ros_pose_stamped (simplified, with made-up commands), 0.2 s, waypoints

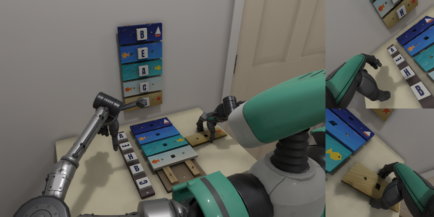R 508 -107 961, 1 0 -100, 100 4 1, 63, tips 15 6 124, 24 84 125, 6 84 125, -10 40 66, -21 39 60. L 482 302 1084, -1 0 -100, -100 0 1, 73, tips 15 -3 124, 24 -90 125, 6 -91 125, -10 -40 66, -21 -39 59. Base. Camera -214 417 1617, 79 -35 -51, -41 -91 0
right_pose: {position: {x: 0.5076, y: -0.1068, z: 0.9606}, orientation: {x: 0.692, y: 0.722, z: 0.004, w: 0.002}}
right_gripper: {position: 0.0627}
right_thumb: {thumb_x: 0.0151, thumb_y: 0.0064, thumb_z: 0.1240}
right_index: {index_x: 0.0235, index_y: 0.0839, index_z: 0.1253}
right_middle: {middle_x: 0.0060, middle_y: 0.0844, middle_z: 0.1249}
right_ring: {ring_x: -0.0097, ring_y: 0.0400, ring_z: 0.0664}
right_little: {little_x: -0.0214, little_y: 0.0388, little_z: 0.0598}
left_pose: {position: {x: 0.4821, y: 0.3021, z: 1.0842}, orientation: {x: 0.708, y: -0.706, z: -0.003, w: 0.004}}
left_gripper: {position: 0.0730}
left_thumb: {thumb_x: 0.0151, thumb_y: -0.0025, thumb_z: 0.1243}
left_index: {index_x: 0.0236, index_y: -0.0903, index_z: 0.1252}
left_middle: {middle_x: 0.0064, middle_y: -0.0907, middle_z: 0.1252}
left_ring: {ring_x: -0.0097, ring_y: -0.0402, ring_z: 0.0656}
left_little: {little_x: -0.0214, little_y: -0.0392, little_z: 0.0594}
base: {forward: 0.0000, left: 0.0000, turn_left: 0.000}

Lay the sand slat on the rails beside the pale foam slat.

right_pose: {position: {x: 0.5073, y: -0.1072, z: 0.9582}, orientation: {x: 0.692, y: 0.722, z: 0.003, w: 0.002}}
right_gripper: {position: 0.0477}
right_thumb: {thumb_x: 0.0151, thumb_y: 0.0212, thumb_z: 0.1239}
right_index: {index_x: 0.0237, index_y: 0.0780, index_z: 0.1253}
right_middle: {middle_x: 0.0061, middle_y: 0.0801, middle_z: 0.1249}
right_ring: {ring_x: -0.0097, ring_y: 0.0400, ring_z: 0.0644}
right_little: {little_x: -0.0214, little_y: 0.0397, little_z: 0.0578}
left_pose: {position: {x: 0.4827, y: 0.3021, z: 1.0840}, orientation: {x: 0.708, y: -0.706, z: -0.003, w: 0.004}}
left_gripper: {position: 0.0728}
left_thumb: {thumb_x: 0.0151, thumb_y: -0.0024, thumb_z: 0.1243}
left_middle: {middle_x: 0.0063, middle_y: -0.0906, middle_z: 0.1252}
left_ring: {ring_x: -0.0097, ring_y: -0.0402, ring_z: 0.0655}
left_little: {little_x: -0.0208, little_y: -0.0389, little_z: 0.0595}
base: {forward: 0.0002, left: 0.0001, turn_left: 0.000}
